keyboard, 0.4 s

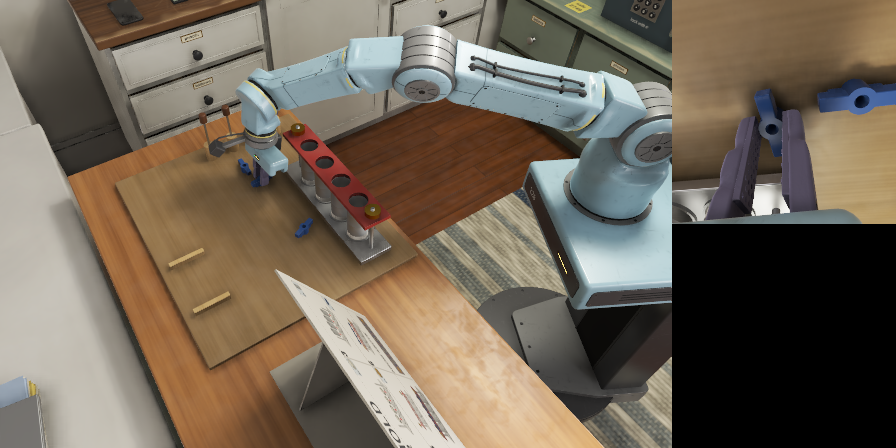R -181 811 830, -15 98 -10, -59 -1 81, 17. Camera 1703, -1 76 65, 100 2 0

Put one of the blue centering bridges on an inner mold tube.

> d3 r49 s2 q12 x7
